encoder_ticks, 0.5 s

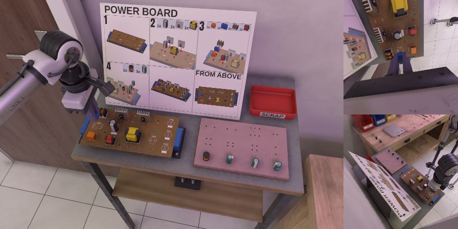R joints -89 95 80 96 -97 -100 61, 638 336 92, 0 -1 -100, -94 -34 0, 11. Torso joints 611. Camera 376 -95 675, 49 33 -80, 49 -87 -6
1038,3134,2955,3145,942,916,2745,11,611

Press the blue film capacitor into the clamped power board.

1032,3114,2969,3148,963,926,2770,0,611
